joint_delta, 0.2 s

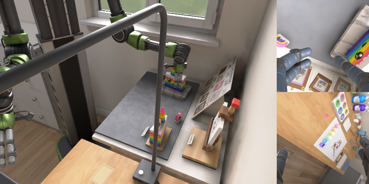R joints 17 6 101 -8 -106 -12, 565 -386 296, 62 -19 -76, 77 -1 64, 126, tips 0 -75 146, 12 74 147, -12 74 147. L joints 30 9 78 -37 -99 -72, 412 484 167, 3 0 -100, -76 65 -2, 40, tips 0 29 145, 12 -28 146, -12 -29 146. Torso joints 823. Base. Camera 1114 -273 835, -67 45 -59, 56 83 0

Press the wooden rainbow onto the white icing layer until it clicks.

Ri500500500m500500500 L494551417612394788501t500500500i500499500m500500500 B500500500
